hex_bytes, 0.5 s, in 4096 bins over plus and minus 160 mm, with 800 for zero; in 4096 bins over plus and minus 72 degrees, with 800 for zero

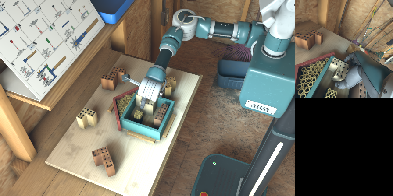R -8 982 851, -21 97 9, 40 0 92, 50, tips 15 2 124, 15 91 125, 6 44 74, -10 40 64, -22 40 58. Base. Camera 1077, 0 75 66, 100 1 0

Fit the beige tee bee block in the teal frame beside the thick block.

8808405858168107887A98008008008008008008008058158007FF80F800800800800800800
